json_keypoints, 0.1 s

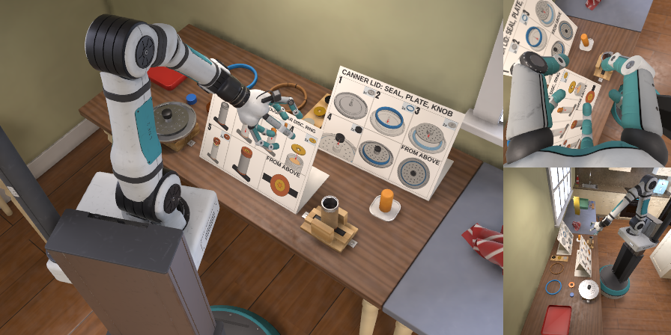R 420 -212 381, 10 -64 -76, -46 64 -61, 86, tips 0 -56 147, 46 -15 147, 29 39 147, -29 39 147, -46 -15 147. Base. Camera -543 -487 1483, 58 23 -78, 26 -96 -9
{"arm": {"points": [407.6, -134.2, 471.6, 444.5, -245.7, 413.1, 395.8, -177.5, 348.4], "thumb": [0.0, -55.7, 147.1], "index": [45.7, -15.0, 147.1], "middle": [28.6, 39.2, 147.0], "ring": [-28.7, 39.2, 147.0], "little": [-45.8, -15.1, 147.0]}, "base": [0.0, 0.0, 0.000]}

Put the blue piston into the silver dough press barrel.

{"arm": {"points": [411.5, -107.2, 483.6, 458.3, -210.5, 420.6, 419.9, -143.3, 359.3], "thumb": [0.0, -49.7, 147.0], "index": [43.7, -14.7, 147.0], "middle": [26.7, 37.6, 147.0], "ring": [-26.7, 37.6, 147.0], "little": [-43.7, -13.7, 147.0]}}
